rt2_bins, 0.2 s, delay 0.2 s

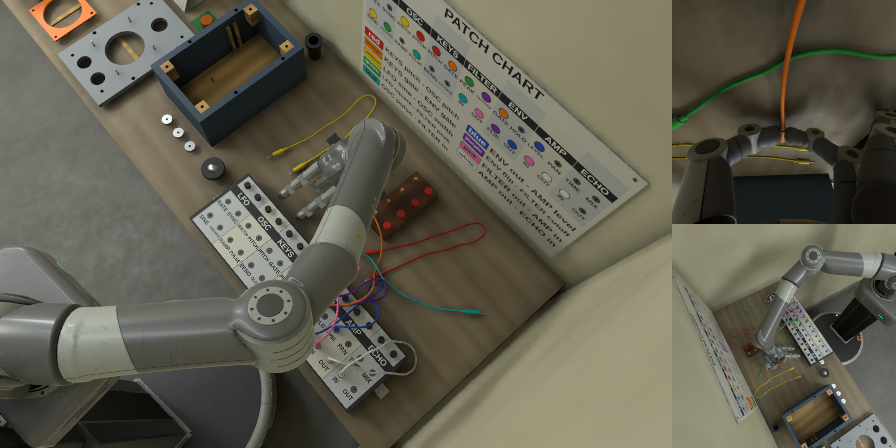R 674 -60 14, -5 39 -92, -99 7 8, 3, tips 0 -16 158, 30 118 163, 0 11 161, -30 117 164. Base. Camera 311 -425 1184, 23 22 -95, 66 -75 -2

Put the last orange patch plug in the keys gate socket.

0 128 128 136 128 128 128 254 128 128 128 128 123 131 128 128 128 128 124 131 128 128 128
